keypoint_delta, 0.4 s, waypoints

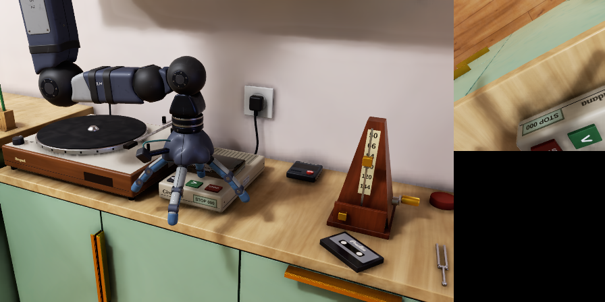R -71 408 774, 0 100 -1, 18 1 98, 150, tips 0 -113 127, 114 0 129, 1 107 134, -114 0 129. Base. Camera 460, 0 36 93, 100 -1 0

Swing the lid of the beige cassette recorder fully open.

R509462518502501501502500501t500500500i500500500m499509493r500500500 B500500500
